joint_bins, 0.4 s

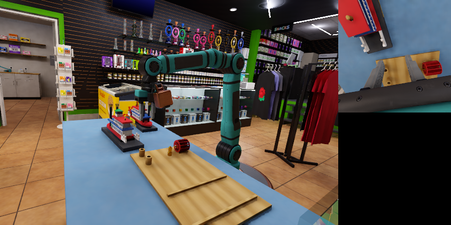R joints 4 5 97 0 78 -90, 707 -41 155, 0 -1 -100, -100 5 0, 46. Camera 1092 627 344, -59 -78 -21, -80 59 7

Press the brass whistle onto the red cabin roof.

102 122 148 127 113 159 107
